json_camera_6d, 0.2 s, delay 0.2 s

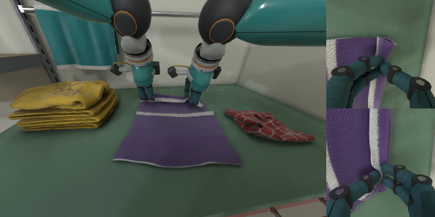R 96 -40 388, 1 43 90, 1 -90 43, 0, tips 0 -8 146, 12 9 147, -12 9 148. L -47 -52 389, 3 44 90, 2 -90 44, 0, tips 0 8 147, 12 -6 146, -12 -7 147. Base. Head 0 30. Camera 1062, 0 -87 -50
{"right": {"position": [0.096, -0.040, 0.388], "rotation": [-1.000, -0.004, 0.012, 0.009, -0.901, 0.434], "gripper": 0.000, "thumb": [0.000, -0.008, 0.146], "index": [0.012, 0.009, 0.147], "middle": [-0.012, 0.009, 0.148]}, "left": {"position": [-0.047, -0.052, 0.389], "rotation": [-0.999, -0.003, 0.039, 0.020, -0.899, 0.437], "gripper": 0.000, "thumb": [0.000, 0.008, 0.147], "index": [0.012, -0.006, 0.146], "middle": [-0.012, -0.007, 0.147]}, "base": [0.000, 0.000, 0.000], "head": [-0.001, 0.524]}

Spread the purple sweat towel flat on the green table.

{"right": {"position": [0.096, -0.029, 0.383], "rotation": [-1.000, -0.005, 0.011, 0.009, -0.919, 0.395], "gripper": 0.000, "thumb": [0.000, 0.005, 0.140], "index": [0.012, 0.000, 0.143], "middle": [-0.012, -0.003, 0.143]}, "left": {"position": [-0.046, -0.039, 0.387], "rotation": [-0.999, -0.005, 0.039, 0.020, -0.917, 0.398], "gripper": 0.000, "thumb": [0.000, -0.006, 0.140], "index": [0.012, 0.002, 0.143], "middle": [-0.012, 0.004, 0.142]}, "base": [0.000, 0.000, 0.000], "head": [-0.003, 0.523]}
